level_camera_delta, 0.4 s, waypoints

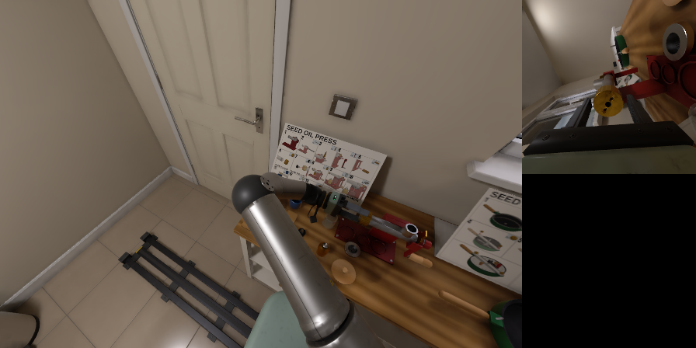R 355 619 339, 87 0 -50, 10 98 18, 64. Base. Head 29 49. Camera 1588, 0 75 66, 100 0 0

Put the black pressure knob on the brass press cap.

R490500506416501549500 B500500500
